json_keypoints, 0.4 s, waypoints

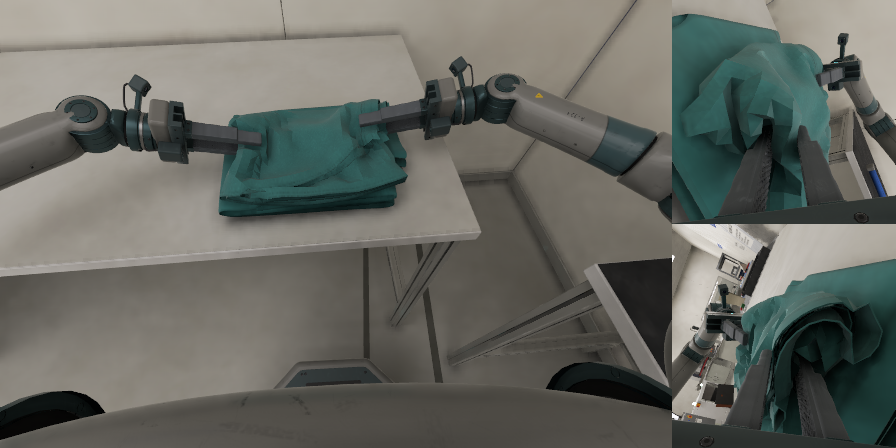R 621 -89 86, 3 98 -22, 29 -22 -93, 26. L 575 134 87, 13 -94 -32, -26 -34 90, 26. Base. Head -3 57. Camera 124 -3 493, 54 -3 -84, -5 -100 0
{"right": {"points": [617.3, -206.3, 112.0, 614.1, -84.3, 107.0, 627.4, -94.2, 64.4]}, "left": {"points": [559.0, 246.5, 125.0, 568.7, 125.9, 107.8, 580.4, 141.6, 66.2]}, "base": [0.0, 0.0, 0.000], "head": [-0.049, 0.999]}

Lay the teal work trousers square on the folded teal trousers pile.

{"right": {"points": [615.5, -204.0, 116.0, 609.2, -79.7, 120.9, 628.5, -94.1, 58.7]}, "left": {"points": [557.7, 243.8, 129.0, 564.7, 119.7, 121.2, 581.7, 142.4, 60.7]}, "head": [-0.052, 0.999]}
